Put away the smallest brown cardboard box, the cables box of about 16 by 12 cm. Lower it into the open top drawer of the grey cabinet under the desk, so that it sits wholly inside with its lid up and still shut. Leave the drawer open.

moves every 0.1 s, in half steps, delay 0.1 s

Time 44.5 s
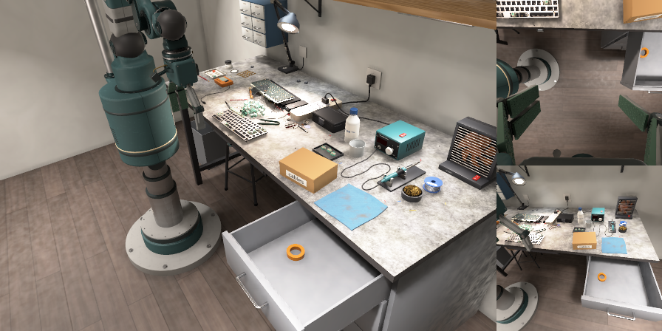C534 R439636524500600500552500414164e377455616

hold
R513502498500506500500
R532506495500514500500
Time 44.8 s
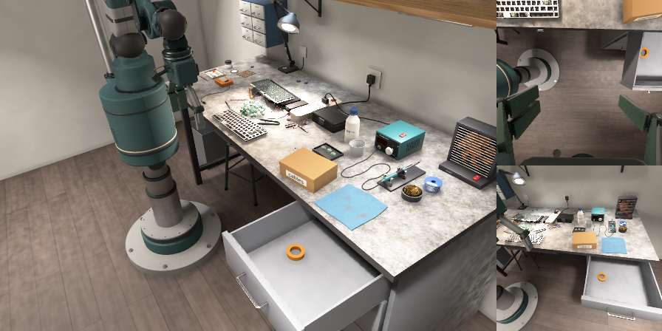C534 R439636524500600500551500414164e377455616

R558508492500520500500
R576510490500528500500
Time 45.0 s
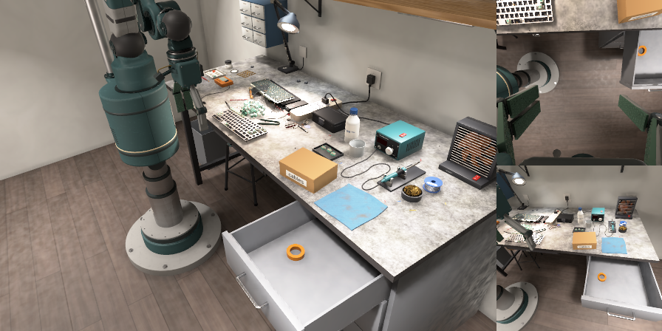C534 R444637523500600500545500411164e379455615

R588514487500534500500
R592514486501536499500
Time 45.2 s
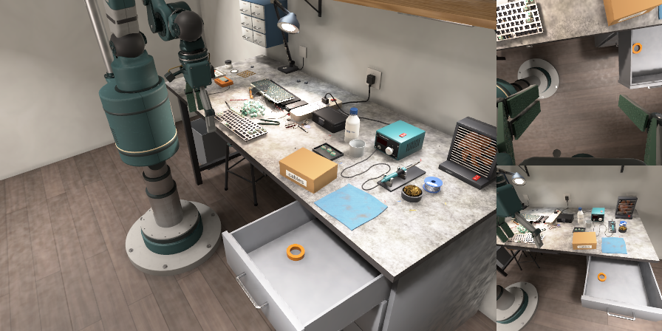C534 R453638522499600500534500406164e383456611

R593514487500536497500
R593514487500536497500
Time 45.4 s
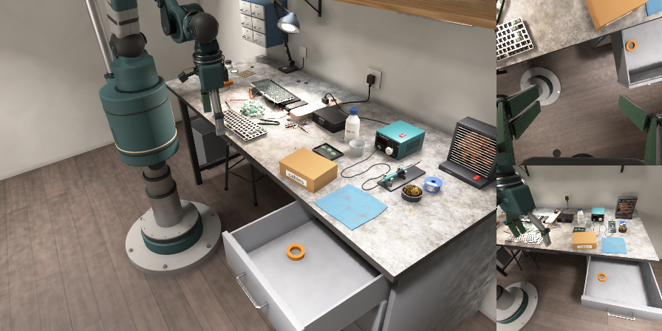C534 R464640520498600500520500402164e389458606

R595514486501536496500
R593512484500536494500
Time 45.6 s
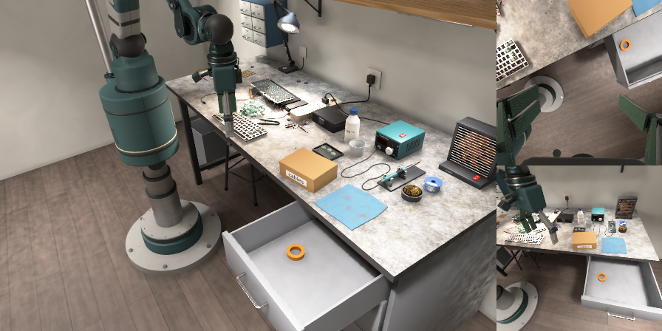C534 R474642519498600500506500400164e396461602

R592512486499536496500
R592514486500536497500
